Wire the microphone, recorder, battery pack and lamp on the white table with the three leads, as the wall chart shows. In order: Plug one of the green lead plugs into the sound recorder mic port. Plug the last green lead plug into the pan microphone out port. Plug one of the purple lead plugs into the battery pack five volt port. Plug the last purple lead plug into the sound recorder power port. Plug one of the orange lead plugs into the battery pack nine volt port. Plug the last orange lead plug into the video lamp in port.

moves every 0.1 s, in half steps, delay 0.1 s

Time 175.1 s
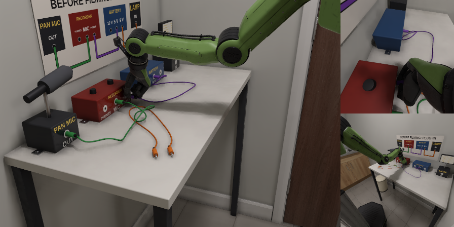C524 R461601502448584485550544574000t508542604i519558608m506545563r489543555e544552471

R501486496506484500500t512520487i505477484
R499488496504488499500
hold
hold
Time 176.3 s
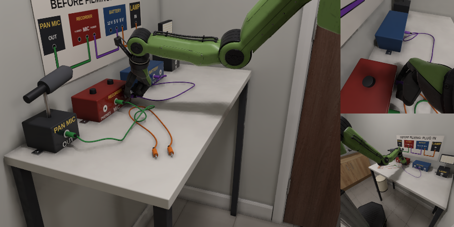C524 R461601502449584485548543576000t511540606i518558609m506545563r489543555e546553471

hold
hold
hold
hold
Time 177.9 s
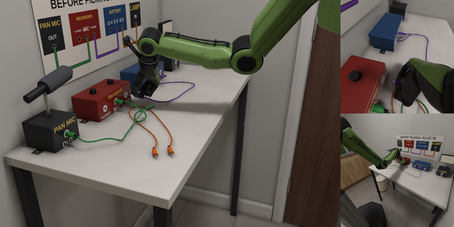C524 R469599498450585485545540580000t514537607i519558609m506545563r489543555e554557472

hold
Rt502507497r500500501
hold
hold
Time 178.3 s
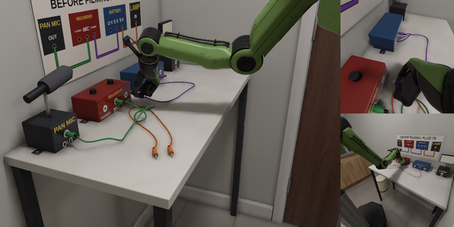C524 R469600498450585485545540580000t514537606i519558609m506545563r489543556e554557472

R520500509508490502500
R543498519517478506500
R563498528525466508500m500499501
R574496533531458508500t502506497
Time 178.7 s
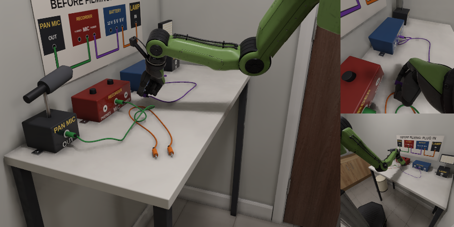C524 R477599502449585487532532589000t514537606i519558609m506545563r489543556e567560476

R576496536534454504500t502507497
R574496533533454500500t502508496i501493496
R570498532533454494500t502509496i501492496m500501499
R567498529531454491500t502508496i501493496r500500499
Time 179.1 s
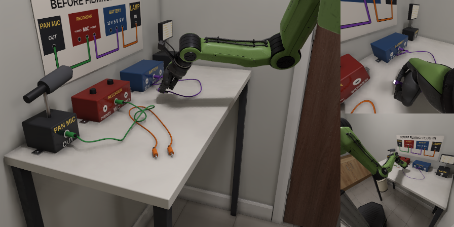C524 R491599509452587491503512599000t514537606i519558609m507544564r489543556e585558486

R552496523525464492500t502509496i501492496
R533498515517476492500t503507497i501493497
R515500506t502508496i501492496
R504500501t503506497i501494497
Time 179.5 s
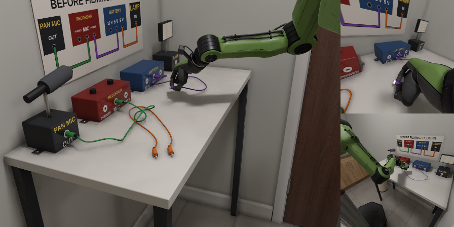C524 R501598513459591495480496598000t513537606i519558609m506545563r489543555e600549496

R500500500500500500500
Rm500499501r500500501
hold
hold
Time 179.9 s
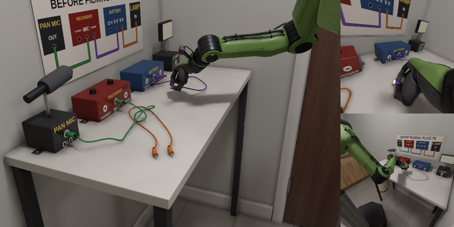C524 R501598514459591495480496598000t514537606i519558609m506545563r489543556e600549497

hold
B498500504
B492500516
B486500528
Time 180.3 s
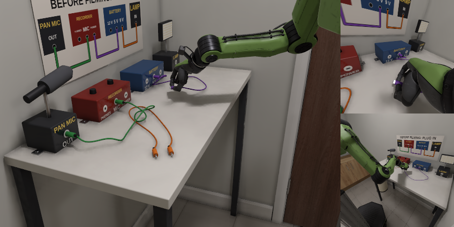C524 R500599512459591494478496597000t514537606i519558609m507544564r489543556e600549496

R500498498 B486500528
B492500516
R500500500
hold
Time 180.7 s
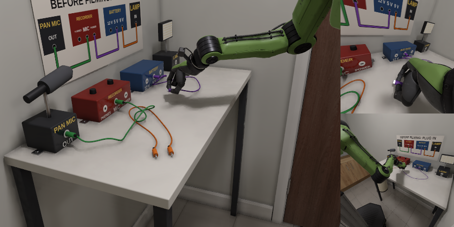C524 R498598505459591492473496596000t514537606i519558609m507544564r489543556e598549496

hold
hold
hold
hold
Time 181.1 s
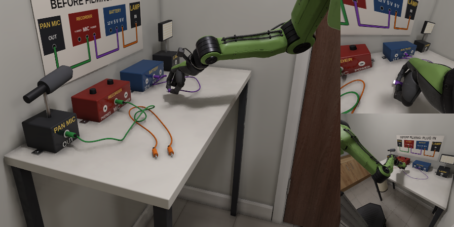C524 R498598506459591492473496596000t514537606i519558609m507544564r489543556e598549496

hold
R498512500499502498500
R500524500497502497500
R500532500497500497500
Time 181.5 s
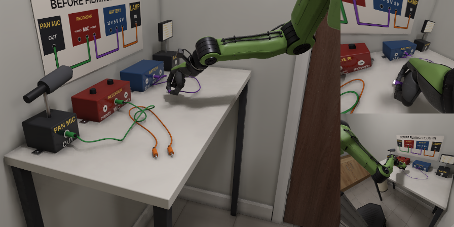C524 R498601506460591492474498597000t514537606i519558609m507544564r489543556e598551494

R498532501497500497500
R498528501499498498500
R500524500499496498500
R502518499
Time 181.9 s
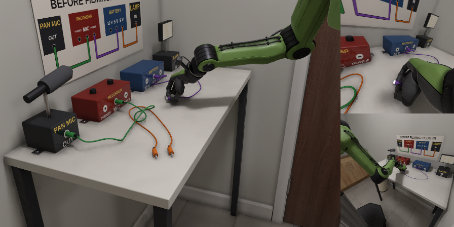C524 R498607506462592489472500596000t514537606i519558609m507544564r489543556e597553492

R500510500t502504498i500495498
R500504500t501501499i500498499
Rt500499501i500501500
Rt500498501i500502500
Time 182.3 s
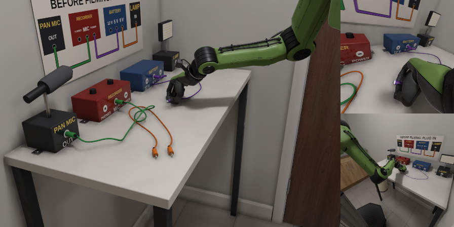C524 R498608506462592489472500596000t514537606i519558609m507544564r489543556e597554491

Rt500496501i500503500
Rt500494502i500504500
Rt501492501i499506499m500499505r500498504
Rt503491502i499506499m500499507r501497506
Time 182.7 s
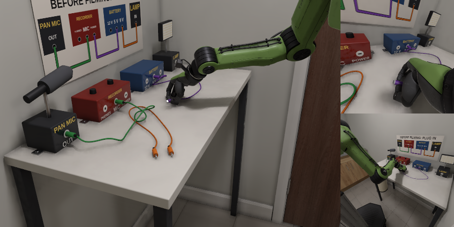C524 R498608506462592489472500596005t515533605i519563608m507544564r489543557e597554491

Rt503492502i498504499m500499507r501498507
Rt503493502i499500500m500500506r500499505
Rt501497501i499500500m500500504r500500504
R500496502t500503499i501496499m500500502r500500502
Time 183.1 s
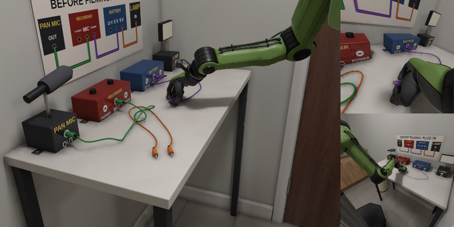C524 R498608506462592489472500596013t518526606i517566608m507543573r490540565e597554491

R502488500t500506498i501495498m500500499r500500499
R503478495502502500500t499504499i500498499r500500499
R507470487t499497500i499504500m500501500r500500501
R514466479t499493501i499507501m500500502
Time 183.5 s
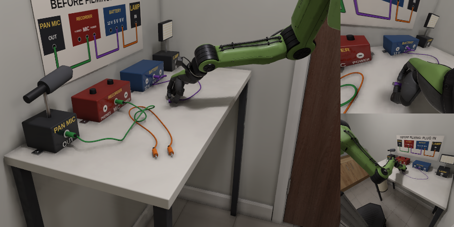C524 R499604505462592490473499596008t518530605i518564606m507543572r490540565e598552492

R518466471t499493501i499506501
R515474475500498500500
R511484482
R505492489
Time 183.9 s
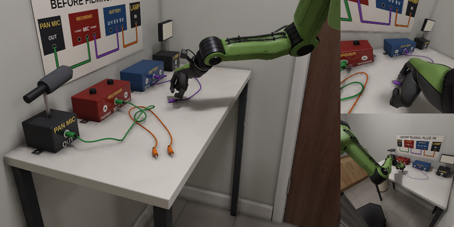C524 R502599500462592490472499596017t517524606i517570607m507543574r490540566e601551494

hold
hold
hold
hold
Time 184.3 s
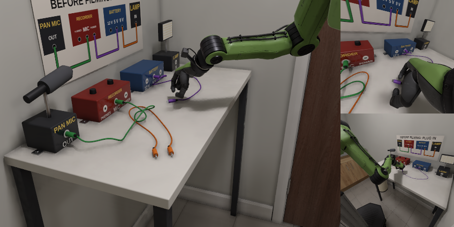C524 R502598499462592490472499596017t517524606i517570607m507543574r490540566e601551494

hold
hold
hold
R499504506499498504500t501504500i501496500
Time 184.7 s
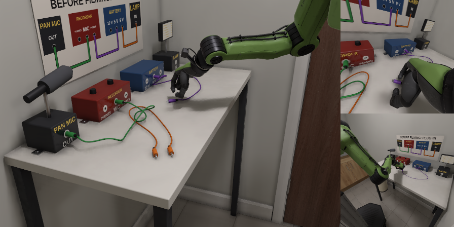C524 R502598499462592490472499596017t517524606i517570607m507543574r490540566e601551494

R497510512499496506500t501512500i502489500
R497518520498496510500i502489500
R496520524497496512500t500509500i500495500
R496520524498496510500i500496500
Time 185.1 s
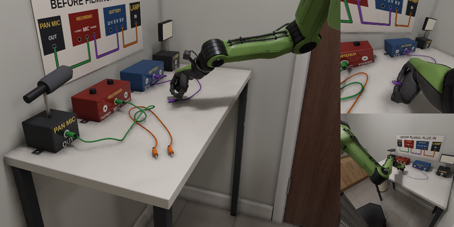C524 R501601502458590488470499595002t518534606i519560608m507543574r490540566e602549495

R497518520496496507500t500493500i500499500m500500499r500500499
R497516512t500495500i500497500m500501500r500499500
R499514506500498500500t500501500r500500501
R500512502501500496500t500503500i500499500m500500501r500500501
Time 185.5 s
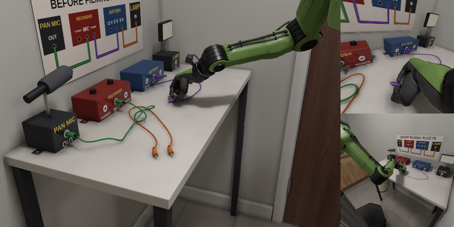C524 R501605506455588485467499595003t517532607i518557608m507544574r490540566e603548497

R500510500t500504499
R500508502t500500499i500499500r500500499
R498506508500500502500m500500498r500500498
R496506509m500500497r500500497
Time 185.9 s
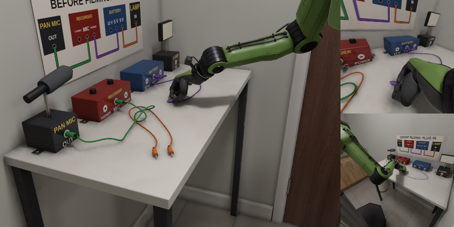C524 R500606506455588485468499595000t517535606i519555606m507543574r490540566e603549496

R496506509500500502500
R498506510m500500498r500501498
R497508512500500502500t500501500
R497508512
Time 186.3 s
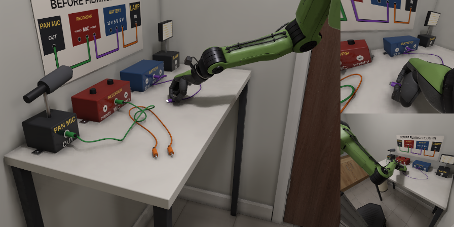C524 R500607508453587485467499594001t518534606i519556606m507543571r490541563e602548496

R497508512i500499501
R496506507
hold
hold
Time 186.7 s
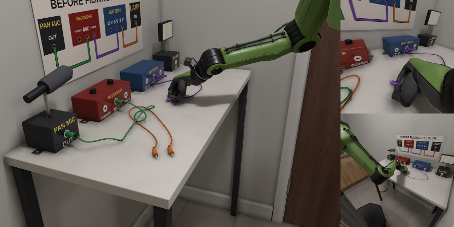C524 R499608509453587485468499595001t518534606i519556608m507543571r490541563e602548496

R500504502t500502499m500500499r500500499
R502508500i501497499
R502512500499502498500i500499500m499500500r500499500
R500514500501502496500t499500500i499501500m499500502r500499503
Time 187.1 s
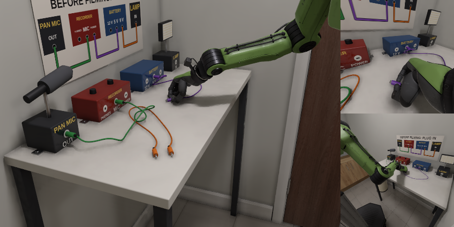C524 R499608509453587485468499595000t519535605i519556608m507543570r490541562e602549496

R500512502t499500501i499503500m500500504r500499504
Ri499503501m500500502
Ri499503501m500500502r500500503
R501510504i499503502m500500502
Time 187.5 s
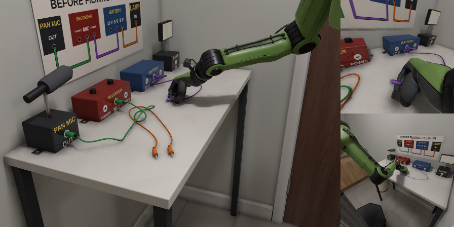C524 R499609509454588485468499595001t519535605i518558607m506543573r490540565e601549495

Rt498499502
Rm500501502r500501501
Rt499500501i500501501
Rt499504499i500497499m500500499r500501498
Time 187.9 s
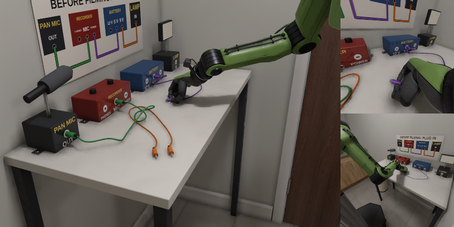C524 R499608509454588485468499595001t519535606i518559607m506543574r490540567e602549495

Rt500507497i501493497m500500497r500500497
Rt500509496i501492496
Ri501493497m500500497r500500497
Rm500500497r500500497
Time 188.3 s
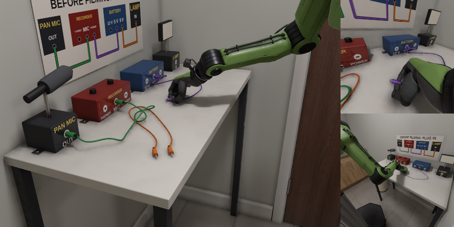C524 R499609509454588485468499595000t519536605i519558606m506544571r490541563e602549495

Rm500500497
Rm500500497r500500497
hold
Rm500500497r500501497
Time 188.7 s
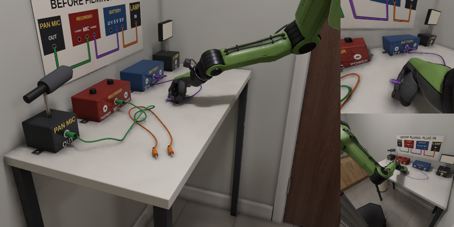C524 R499609509454588485468499595000t519537605i519558606m507544567r490541560e602549495

R501504504
R501496504500502502500m500500497r500501497
R501478502499502504500
R498460500500504506500t500506497i501494497m500501498r500501498
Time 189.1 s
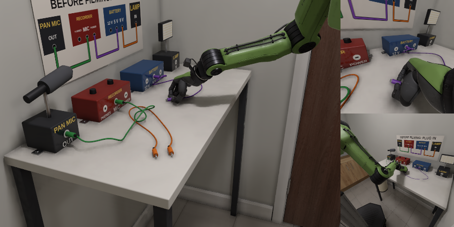C524 R499607509453587485469499595000t518537605i518558607m507544564r490542557e602548497

R491456494499510506500t500503499i501497499m500501498r500501499
R480464489494518507500t500502499m500501499
R463480484484532506500
R450494479476542506500i500497499r500500501
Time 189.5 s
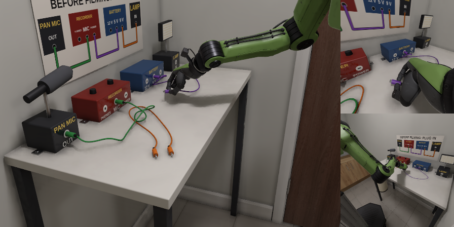C524 R496600508448585487478501598000t518536606i519558607m507545563r490543556e601547498

R441500473472548503500t500504499
R438502470469548498500
R436502469468548494500
R438502470469546492500
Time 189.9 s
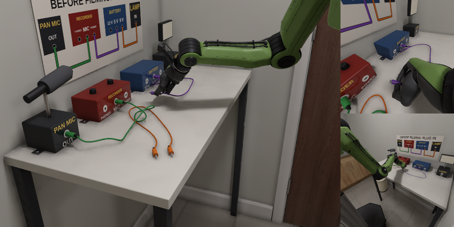C524 R482600502443582489517525595000t518537606i518559608m507545563r490543557e579559482

R449502473475534492500t501504498i501496498
R466500479484522492500t501505497i501495497
R486498490t501504498i501496498r500500499
hold
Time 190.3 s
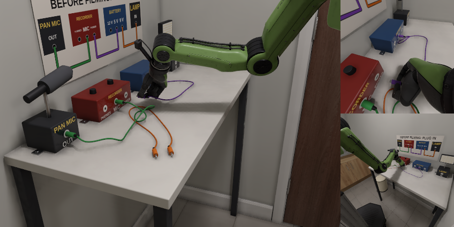C524 R474600497445583489536535586000t518537606i518558607m507545563r490543556e565559474

R502500500500500500500
hold
Rm500500501r500500501
hold
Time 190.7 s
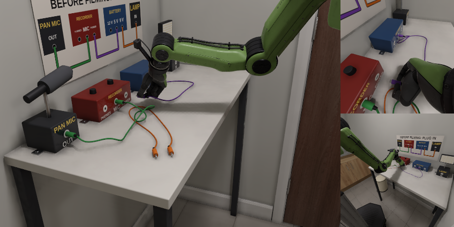C524 R474600497445583489536535586000t518537606i519558607m507545563r490543556e565559474

hold
R519498507502504500500
R542498513504506499500
R565498521507510496500
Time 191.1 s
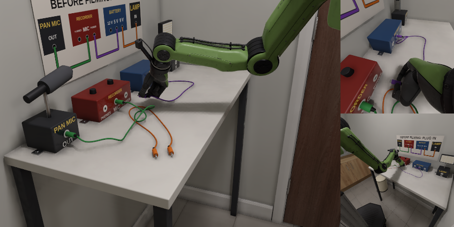C524 R477600498445583490537535586000t518537606i519558607m507545564r490543557e566560475

R578498526510512494500
R585496530512512495500
R586498528512512495500
R584498527512512493500t501505497i501495497m500500499r500500499
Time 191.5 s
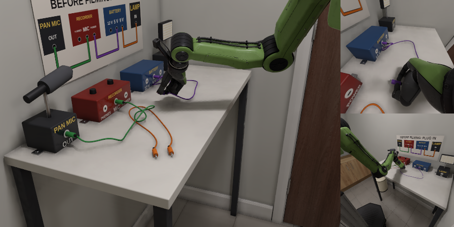C524 R496599505448585503547526585000t518537606i519558607m507545564r490543557e582559483

R582498527512512493500t501506497i501494497
R565498521510508492500
R542498515506506493500t500504498i500496498
R519500507t500503499i500497499
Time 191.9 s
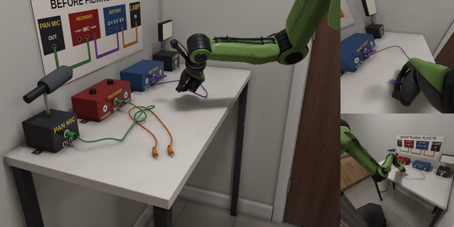C524 R509599509452587511552518583000t518537606i519558607m507545563r490543556e591556488

R506500501
R500500500500500500500
Rr500500501
B501500501
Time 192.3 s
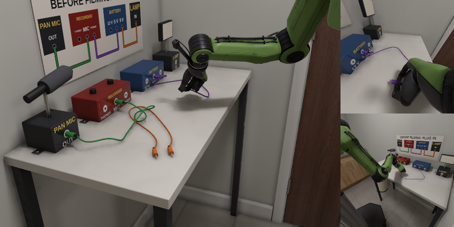C524 R510599510453587512554517583000t518537606i518559608m507545563r490543556e592555489

B510500506
B525500515
B539501523
B547501527
